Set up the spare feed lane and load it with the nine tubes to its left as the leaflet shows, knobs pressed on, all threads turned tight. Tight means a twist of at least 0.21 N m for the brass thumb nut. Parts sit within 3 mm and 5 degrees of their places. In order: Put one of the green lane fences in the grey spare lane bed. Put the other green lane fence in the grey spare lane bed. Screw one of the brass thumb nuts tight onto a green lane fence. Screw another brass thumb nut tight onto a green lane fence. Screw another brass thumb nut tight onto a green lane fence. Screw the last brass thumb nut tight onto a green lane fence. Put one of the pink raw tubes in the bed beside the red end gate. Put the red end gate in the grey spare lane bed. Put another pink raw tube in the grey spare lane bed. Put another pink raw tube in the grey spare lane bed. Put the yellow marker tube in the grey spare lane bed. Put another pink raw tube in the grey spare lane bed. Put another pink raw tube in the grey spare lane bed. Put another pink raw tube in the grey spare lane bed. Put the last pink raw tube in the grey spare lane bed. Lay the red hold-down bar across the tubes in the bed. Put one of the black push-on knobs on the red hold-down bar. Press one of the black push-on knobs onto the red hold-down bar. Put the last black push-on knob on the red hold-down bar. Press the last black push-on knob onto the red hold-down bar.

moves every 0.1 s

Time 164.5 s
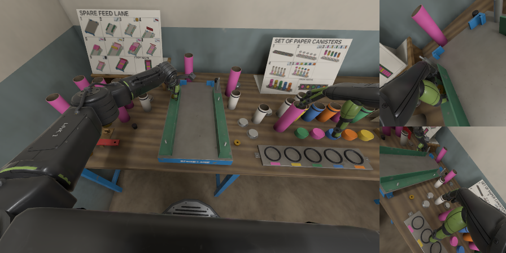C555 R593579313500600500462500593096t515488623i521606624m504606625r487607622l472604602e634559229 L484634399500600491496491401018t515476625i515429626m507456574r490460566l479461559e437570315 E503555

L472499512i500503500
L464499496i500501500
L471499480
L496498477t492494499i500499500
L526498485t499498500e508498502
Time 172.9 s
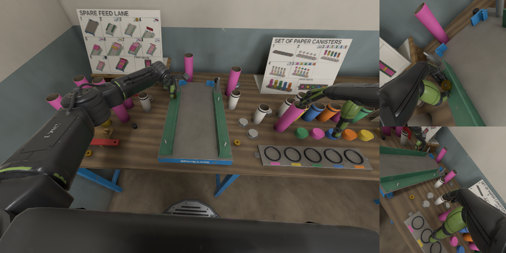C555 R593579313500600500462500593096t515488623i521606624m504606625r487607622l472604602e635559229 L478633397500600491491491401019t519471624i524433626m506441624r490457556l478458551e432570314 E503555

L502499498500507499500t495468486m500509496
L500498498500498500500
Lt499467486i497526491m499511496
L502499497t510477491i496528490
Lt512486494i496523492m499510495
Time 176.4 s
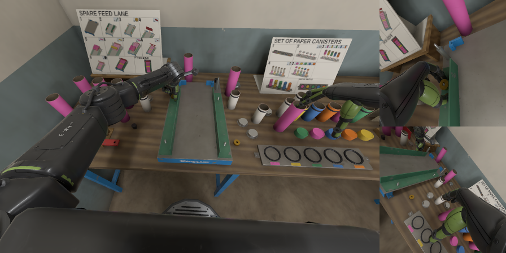C555 R592579313500600500462500593096t515488623i521606624m504606625r487607622l472604602e634559229 L479633395500600491541491409036t515478624i524427625m506428625r490460566l479461559e443570316 E503555

Li500502500
L498499498500499500500
Li499503500
Lt500499501i499502500m500501501
L498498501t500496501i499501500m500504501
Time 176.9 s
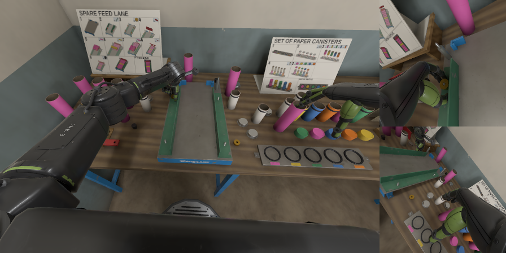C555 R592579313500600500462500593096t515488623i521606624m504606625r487607622l472604602e634559229 L479633395500600491543491410036t515478624i524427626m506428625r490460566l479461559e443570316 E503555

L497498503t500495500m500505500
L498498503t500494500m500506500
Lt500494500m500506500
Lt500495500m500505500
Lt500496499i500503500m500502499
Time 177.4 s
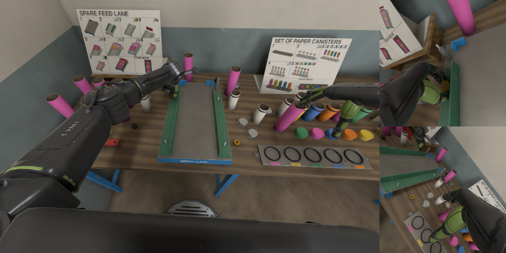C555 R592579313500600500462500593096t515488623i521606624m504606625r487607622l472604602e634559229 L479633397500600490544491410026t515473625i523428626m506435626r490460566l479461559e445570316 E503555

Lt502483494i499509498m500508496r500499498l500499499
Lt503470488i499515496m499514493r500500497l501500497
Lt504464484i498516495m499517492r500500497l501500497
Lm499517492r500500497l501500497
L499498500500501499500i498516495m499518492r500500497
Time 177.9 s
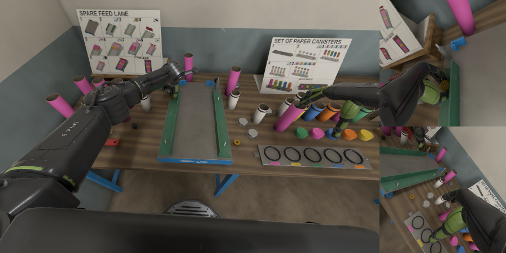C555 R592579313500600500462500593096t515488623i521606624m504606625r487607622l472604602e634559229 L479633397500600490543491410021t515470624i523432625m506436625r490460562l479461556e445570316 E503555

L499498500500506499500r500500497l500500498
L498498500500512499500r500500497l500500498
L498498500500516498500e485498500
L499498500501518498500r500499498l500499498
L499498500501518498500
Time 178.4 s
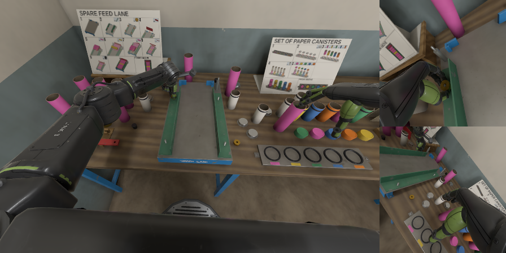C555 R592579313500600500462500593096t515488623i521606624m504606625r487607622l472604602e635559230 L478633397500600490523491403019t515469624i524433625m505439624r491460558l479460553e438570316 E503555

L501498500500518497500m501514493r499499498
L502498500500518497500m501512494r499499499l500499499
L502498499500518497500
L503498499500518497500
L504498500501519498500t499466485i498518495r500498499l500499499
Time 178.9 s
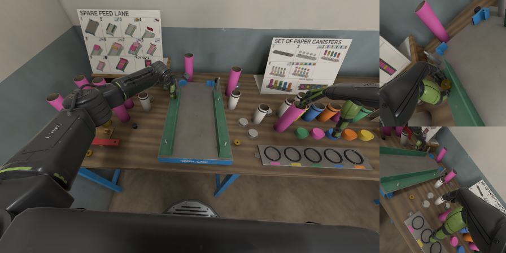C555 R593579313500600500462500593096t515488623i521606624m504606625r487607622l472604602e635559229 L478633397501599490494490401018t519469624i523431625m506441624r490459557l478459552e432571315 E503555

L504498499501514498500
L500499499500497500500t497466484i499519494m500509495
Lt505468485i498522493m500508497
Lt510478490i497522492m499508497
Lt511475488i498519494
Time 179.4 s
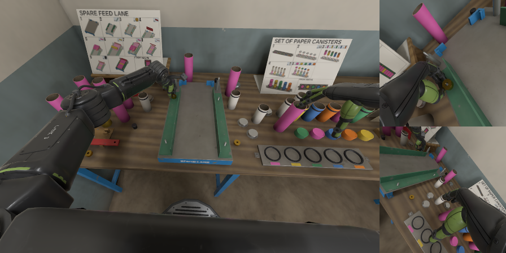C555 R593579313500600500462500593096t515488623i521606624m504606625r487607622l472604602e635559229 L477634397500600490487490401003t508459621i523433625m506448621r490457556l478458551e431571314 E503555

Lt511473487
L499499498500500500500i498519494m500508496
Li497520494
Lt510475487
Lm501511495
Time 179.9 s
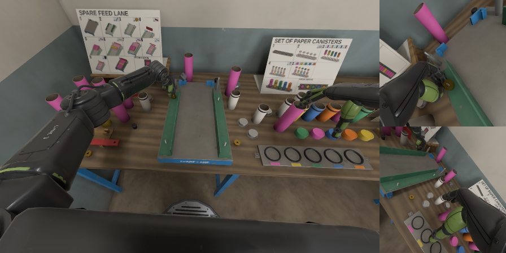C555 R593579313500600500462500593096t515488623i521606624m504606625r487607622l472604602e635559229 L476634398500600491488491401000t509455620i524436625m504447622r490457556l478458551e431571314 E503555

Li497518494
Lt509476488
L504499495t508480491i497516495m498509496r500500501l500501501
L506499494t506499499i498506498m499498500r500502504l500500503
L506499494499501499500t505518503i499496500m500485503r500502507l501502506
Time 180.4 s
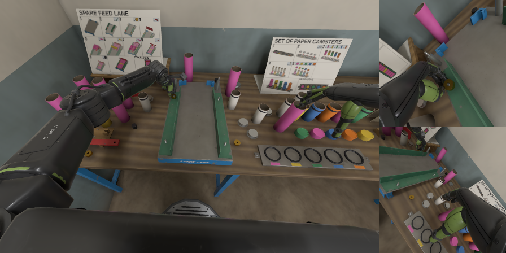C555 R593579313500600500462500593096t515488623i521606624m504606625r487607622l472604602e635559228 L476633397500600491488491401000t510455621i525435625m506445623r490458557l478459552e431571314 E503555

Lt505524503i499494500m500482503r500502508l501502507
Lt507526504i499494500
Lt505515501
Lt501503500m500499499r500500501l500500501
Lt499497500i500501500
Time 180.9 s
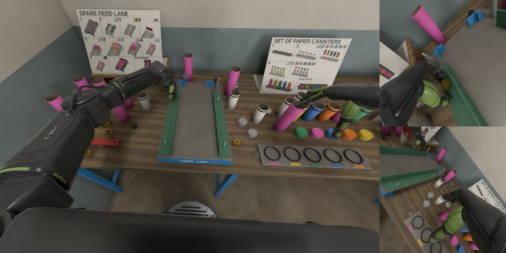C555 R592579313500600500462500593096t515488623i521606624m504606625r487607622l472604602e634559229 L478633397500599490487490401040t516482624i524427625m506428626r490460565l478461559e431572314 E503555

hold
Lt499497500m500501500
L499498499500497500500
L500498499500493501500t500499500
L501498498501488502500
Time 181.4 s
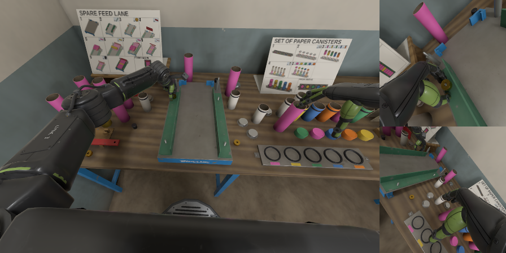C555 R593579313500600500462500593096t515488623i521606624m504606625r487607622l472604602e635559229 L478633397500599490492490401035t515478624i524428626m506429625r490460566l478461559e432571314 E503555

L502498498501484502500
L502498498500482501500
L502499499500482501500
L501499499501482502500
L501498498501482502500
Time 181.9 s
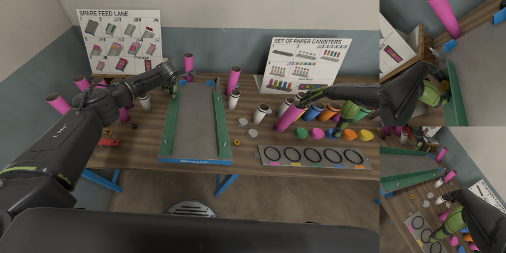C555 R592579313500600500462500593096t515488623i521606624m504606625r487607622l472604602e634559229 L479633397501600491525491404034t515478624i524428626m506429625r490460566l478461559e438571315 E503555

L501498498500484502500
L501499498500488501500
L500499499500493501500
L499499499
hold
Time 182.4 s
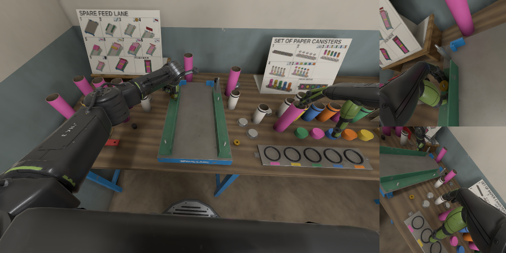C555 R592579313500600500462500593096t515488623i521606624m504606625r487607622l472604602e634559229 L479633396501600491543491410034t515478624i524428626m506429625r490460566l478461559e445571316 E503555

hold
L498499499t500496500i500505500m500505500
L496499500
Lt500496500i500506500m500505500
Lt500496500i500500499m500505500
Lt500496500i500499500m500505500
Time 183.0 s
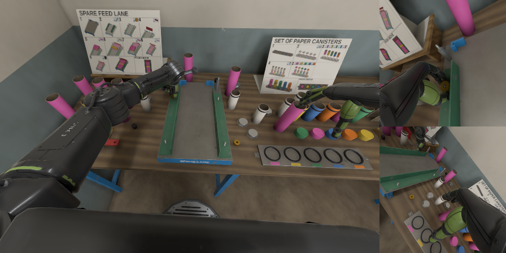C555 R592579313500600500462500593096t515488623i521606624m504606625r487607622l472604602e634559229 L479633397500600491543491410025t515473624i524432625m506435626r490460566l478461559e444571316 E503555

Lt500495499i499505499m500503499
Lt501482495i498512498m500509496r500500498l501500498
Lt502475491i498515496m499512494r500500497
Lr500500497l501500497
Lt502475491i498515496m500513495r500500497
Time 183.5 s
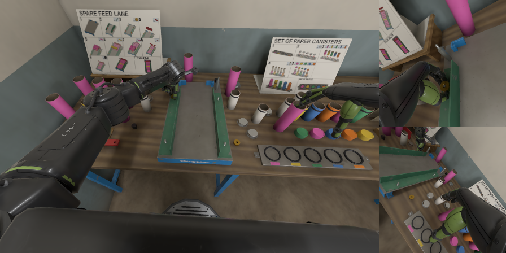C555 R592579313500600500462500593096t515488623i521606624m504606625r487607622l472604602e634559229 L479633397500600491543491410021t515471624i524434626m505436625r490460563l479461557e444571316 E503555

L499498498500501499500r500500497l501500498
L499499498500507499500r500500497l500500498
L499499498500514498500
L499499498500517498500t502472489i498517494m499514493r500499497l500500498e484499499
L500499499500517498500t501469487i497519493m499515493l500499498
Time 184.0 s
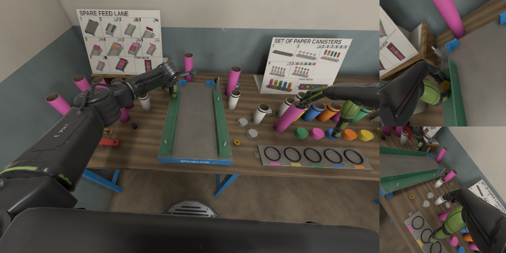C555 R592579313500600500462500593096t515488623i521606624m504606625r487607622l472604602e635559229 L479633397501600491527491404021t519471624i524434626m507437625r490460559l479460554e439571315 E503555

L500499499500518498500t499466485i497521492m499516492r500499498l500499498
L501499499500517498500m499515493r500499498
L502499498500513498500l500499499
L502498498500509499500r499499499l500499499
L502498498500507499500
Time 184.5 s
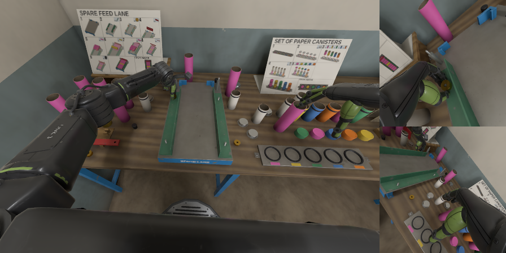C555 R593579313500600500462500593096t515488623i521606624m504606625r487607622l472604602e635559229 L478633397500600491501491400018t517470624i524433626m505440624r490458556l478459551e434572314 E503555

L502498498500507499500
L503498498500507499500i497523492m500511494r500499499
L503498498500506498500
L503498498500507498500
L500499499500499501500
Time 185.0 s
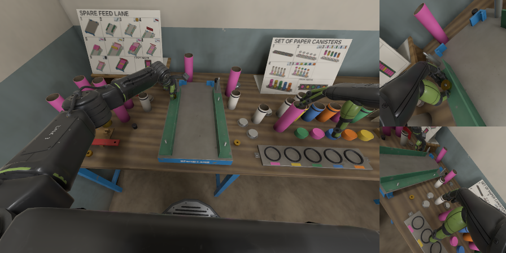C555 R593579313500600500462500593096t515488623i521606624m504606625r487607622l472604602e635559229 L478633397501600491491491401018t518470624i524432626m505441624r490457556l478458551e432572314 E503555

L500499499500496501500t498468486m501510495
hold
hold
hold
L499499499500500500500
hold
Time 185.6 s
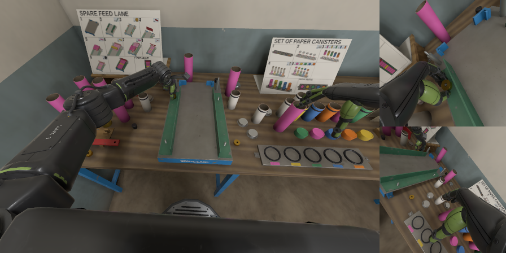C555 R593579313500600500462500593096t515488623i521606624m504606625r487607622l472604602e635559229 L478634397500600491495491401018t518470624i525433626m506441624r490457556l478458551e432572314 E503555

Lt497468486
hold
L499499499500500500500
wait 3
Lt498474490i496519494m500508497
Lt498490497i499507498m500503499
L500499499500502500500t500501500i500499500m500499500
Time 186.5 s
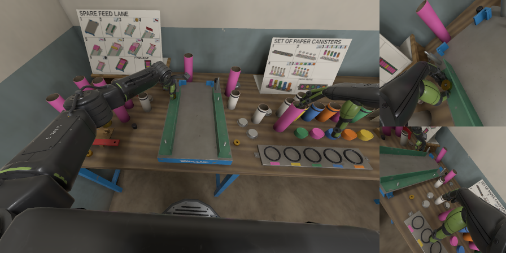C555 R592579313500600500462500593096t515488623i521606624m504606625r487607622l472604602e634559229 L478633397500600491496491400019t518470624i524432626m506440625r490457556l478458551e432572314 E503555

L500499498t500503500i501497500m500497500
Lt500504500i500495500m500495500
Lt498510500i500491499m500486500r500501502l500501503
Lt498508500i499495499m500485500r500502506
Lt498505500i499499499m500491500r500501504l501502506
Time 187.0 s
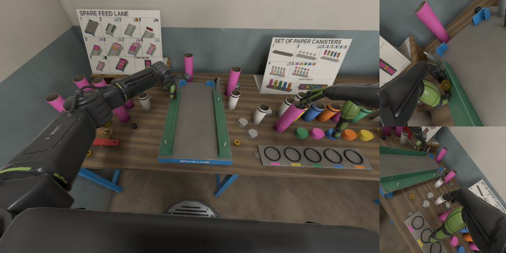C555 R593579313500600500462500593096t515488623i521606624m504606625r487607622l472604602e635559229 L478633397500600491495491401040t517480624i525424625m506427625r490459558l478459553e432572314 E503555

Li499502500m500499500r500501507
Lt499500500l500500503
L498497500m500501501l500500502
L499487501r500500502
L499473501
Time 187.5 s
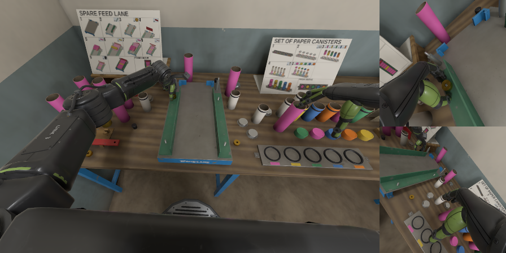C555 R592579313500600500462500593096t515488623i521606624m504606625r487607622l472604602e635559229 L478633397500600491495490401041t515481624i524426625m506425625r490460565l478461558e432571314 E503555

L494461497501501499500l501500501
L488456491
L479460481502502500500
L471468471503504500500e451486485
L466476465503504499500
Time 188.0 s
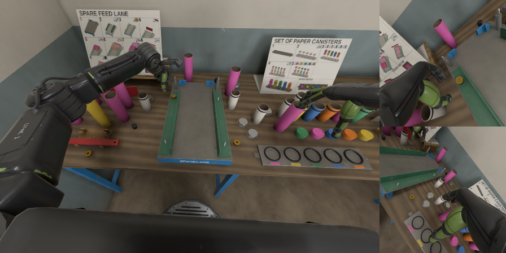C555 R592579313500600500462500593096t515488623i521606624m504606625r487607622l472604602e634559229 L471613392500600494492494401041t515481624i524426625m506425626r490460566l479461559e415563311 E503555

L465481463502504499500
L464486461502505500500
L464490460502505500500
L464493460501504500500
L464494460500504499500
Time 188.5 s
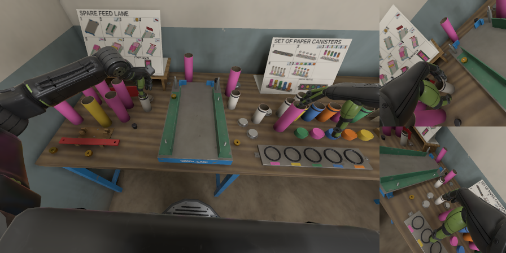C555 R593579313500600500462500593096t515488623i521606624m504606625r487607622l472604602e635559229 L453604372500600500484500401041t515481624i524426625m506425626r490460566l479461560e389560294 E503555

L463493460
L463490461499502500500
L464488462499502500500
L466486464499502500500
L472487470499502500500
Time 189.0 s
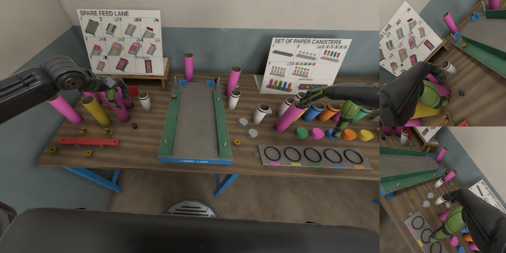C554 R593579313500600500462500593096t515488623i521606624m504606625r487607622l472604602e635559230 L432598350500600501479501402041t515481624i524426625m506425626r490460566l479461560e374556270 E503555

L479490478499502500500
L488494488
hold
hold
hold
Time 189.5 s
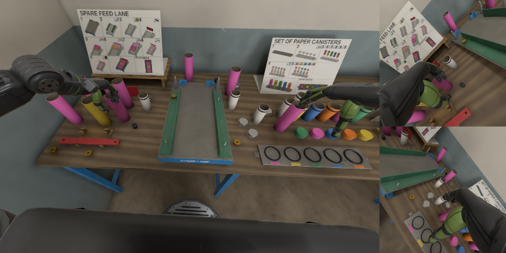C554 R593579314500600500462500593096t515488623i521606624m504606625r487607622l472604602e635558230 L426596344500600500477500403041t515481624i524426625m506425626r490460566l479461560e371553262 E503555

hold
hold
L501499499
hold
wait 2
B499501503
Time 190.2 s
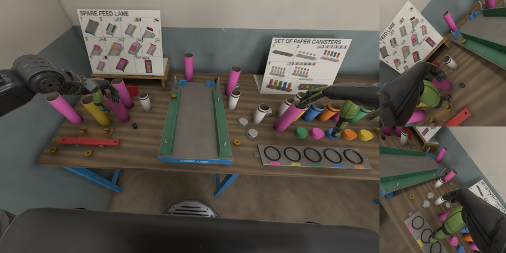C554 R593579313500600500462500593096t515488623i521606624m504606625r487607622l472604602e635558230 L426596344500600500477500403041t515481624i524426625m506425626r490460566l479461560e371553262 E503555

B497506513
B493512529
B488518544
B485523556
B483527564
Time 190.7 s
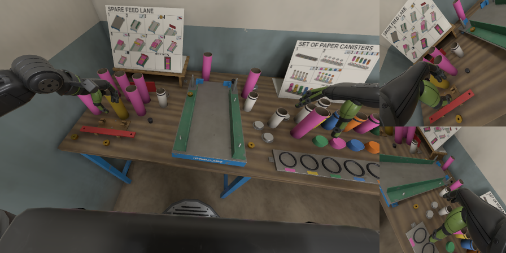C555 R592579313500600500462500592096t515488623i521606624m504606625r487607622l472604602e634559229 L426596344499600500477499403041t515481624i524426625m506425626r490460566l479461560e369553261 E503555

B482528569
B481528570
B482527566
B484524558
L501499499 B488519547
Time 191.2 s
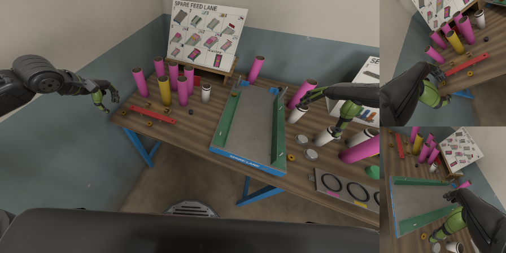C554 R593579313500600500462500593096t515488623i521606624m504606625r487607622l472604602e636559230 L427596344500600500477500403041t515481624i524426625m506425626r490460566l479461560e371553262 E503555

B492513533
B496507517
hold
hold
hold
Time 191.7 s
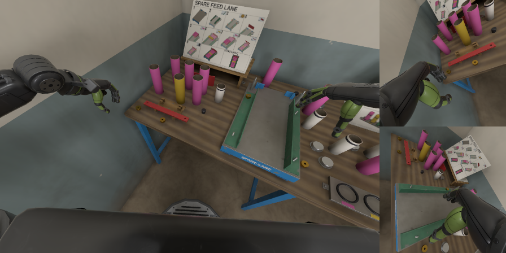C554 R593579314500600500462500593096t515488623i521606624m504606625r487607622l472604602e636559230 L427596344500600500477500403041t515481624i524426625m506425626r490460566l479461560e371553263 E503555

hold
hold
hold
hold
hold
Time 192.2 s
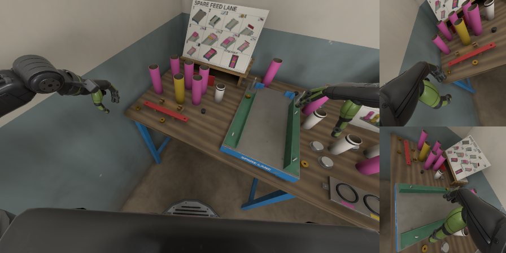C554 R593579314500600500462500593096t515488623i521606624m504606625r487607622l472604602e635558230 L426596344500600500477500403041t515481624i524426625m506425626r490460566l479461560e371553262 E503555

hold
Lt500501501i500498501m500502499
Lt499508502i498490502m499513493
Lt499519501i495479501m499525477
Lt500526499i493476499m500527459
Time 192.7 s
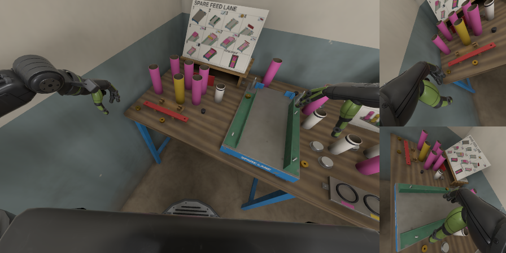C554 R593579314500600500462500593096t515488623i521606624m504606625r487607622l472604602e635558230 L426596344500600500477500403048t515490626i522413627m505441615r490460566l479461560e371553262 E503555

Lt501522497i494481496m501516463
Li496490497
Lm501502493
Lm500500495
hold
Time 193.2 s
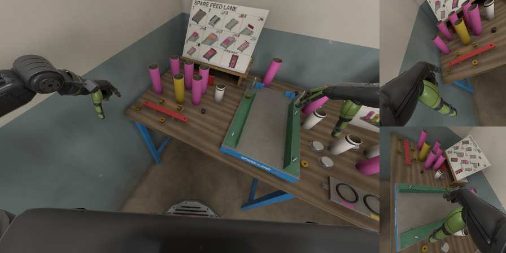C554 R593579313500600500462500593096t515488623i521606624m504606625r487607622l472604602e635558230 L426596344500600500477500403071t515512623i515394624m506457577r490460566l479461560e371553262 E503555

hold
hold
L500508509t500484502i500516502
L500517521t500483502i500518502
L501525532t500485501i500514501
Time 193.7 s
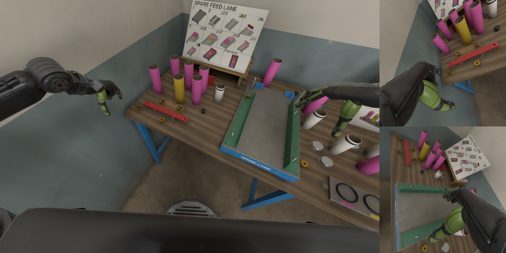C554 R593579314500600500462500593096t515488623i521606624m504606625r487607622l472604602e635559230 L426600349500600500477500403052t516500625i515408626m506457575r490460566l479461560e372555266 E503555

L502530538t500490500i500511500
L502533541501499500500i500504500
L501533541t500491500i501509500m500500499r500500499l500500499
L501530541t500497500i500504500r500501500l500501500
L501529542t500498500r500501500l500500501
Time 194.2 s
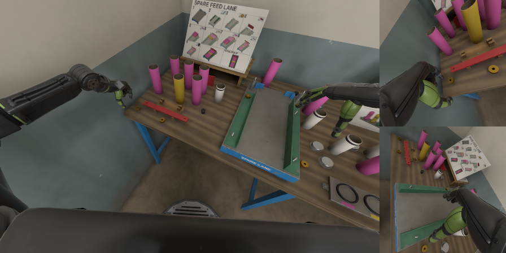C555 R593579313500600500462500593096t515488623i521606624m504606625r487607622l472604602e635559230 L428619373500600499478499402033t516487625i515421626m506457574r490460566l479461559e381564282 E503555

L501529542t500493499i500509499r500500499l501500500e527514531
L501530539502500500500t501481497i502520496m500500497r500500497l500500498e528514528
L501527526t500501500i500497500m500500501r500499500l500500499e522514519
L500525511l500500501e513511509
L499514502t499510501
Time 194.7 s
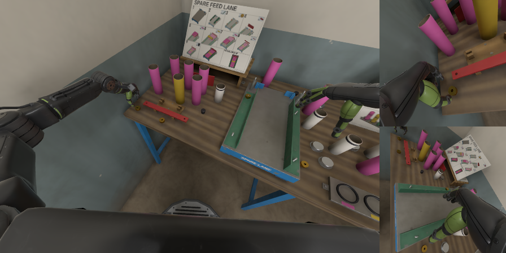C555 R593579313500600500462500593096t515488623i521606624m504606625r487607622l472604602e635559229 L428633388501600500478500402027t516482624i516424625m506457574r490460565l479461559e393571294 E503555

Lr500500501
L499498499
hold
hold
hold
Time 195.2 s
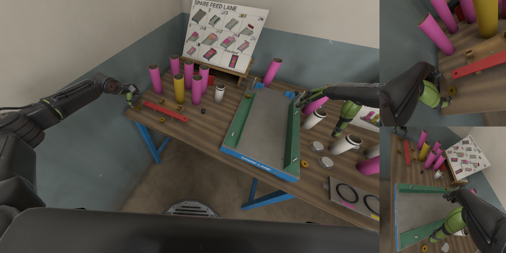C555 R593579313500600500462500593096t515488623i521606624m504606625r487607622l472604602e635559229 L428634388501600501478501402032t515486624i515421626m506457575r490460566l479461560e393572294 E503555

L499494494500495500500
L499488489501490500500
L499487486501487499500
L499489486501484499500
L500491489501482500500
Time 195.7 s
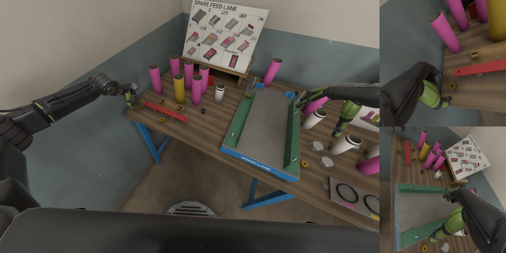C554 R593579313500600500462500593096t515488623i521606624m504606625r487607622l472604602e635559230 L428629382501600503501503400032t515486624i515421626m506457575r490460566l479461560e389570291 E503555

L501492492501482500500
L501493496500482500500
L500495500499482500500
L499497506499482500500
L498500510499482500500
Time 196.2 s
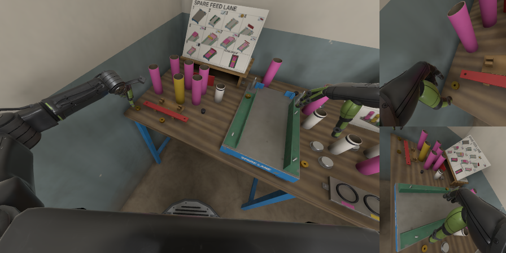C555 R593579313500600500462500593096t515488623i521606624m504606625r487607622l472604602e635559230 L428627383501600502535502406032t515486624i515421626m506457575r490460566l479461560e392571293 E503555

L498505512499483500500e518502516
L497509512499484500500
L497514508499488500500
L499516504500494500500
L499511501
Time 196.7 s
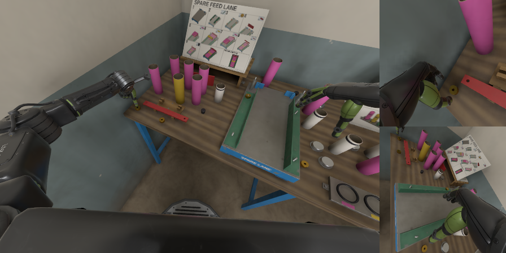C555 R593579313500600500462500593096t515488623i521606624m504606625r487607622l472604602e635559229 L427634388501600501554500416032t515486624i515421626m506457575r490460566l479461560e400574299 E503555

L499503499500499500500
hold
hold
L500507499t500494500i500505500
L500515499
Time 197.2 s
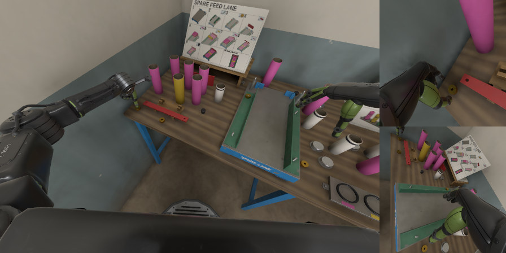C555 R593579313500600500462500593096t515488623i521606624m504606625r487607622l472604602e635559229 L427636388501600500554500416028t515483625i515423626m506457575r490460566l479461560e401575300 E503555

L500520499t500494500i500505500
L499520499t500496500i500505500
L500518498t500496500i500505500
L499515498t500496500i500505500
L499509499t500496500i500505500
